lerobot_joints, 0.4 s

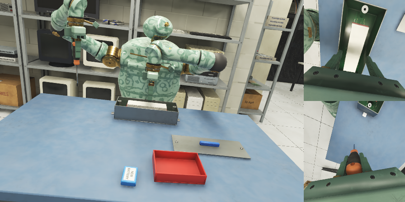R joints 162 61 -113 102 -115 144 -142, 430 -343 275, 1 0 -100, 80 60 1, 31. L joints 121 15 -87 106 144 -113 39, 426 5 120, 0 0 -100, 100 0 0, 72. Torso joints 204. Base. Camera 1380 -23 463, -93 4 -36, 0 99 12
{"right_j1.pos": 161.8, "right_j2.pos": 60.6, "right_j3.pos": -113.0, "right_j4.pos": 102.0, "right_j5.pos": -115.1, "right_j6.pos": 144.2, "right_j7.pos": -142.0, "right_grip.pos": 29, "left_j1.pos": 120.7, "left_j2.pos": 14.9, "left_j3.pos": -87.1, "left_j4.pos": 105.7, "left_j5.pos": 144.1, "left_j6.pos": -112.8, "left_j7.pos": 38.7, "left_grip.pos": 65, "t1.pos": 204.2, "forward.pos": 0.0, "left.pos": 0.0, "turn_left.pos": 0.0}

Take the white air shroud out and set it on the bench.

{"right_j1.pos": 161.8, "right_j2.pos": 60.6, "right_j3.pos": -113.0, "right_j4.pos": 101.9, "right_j5.pos": -115.1, "right_j6.pos": 144.2, "right_j7.pos": -142.0, "right_grip.pos": 0, "left_j1.pos": 116.0, "left_j2.pos": 15.0, "left_j3.pos": -88.7, "left_j4.pos": 107.7, "left_j5.pos": 137.6, "left_j6.pos": -110.2, "left_j7.pos": 38.6, "left_grip.pos": 65, "t1.pos": 204.2, "forward.pos": 0.0, "left.pos": 0.0, "turn_left.pos": 0.0}
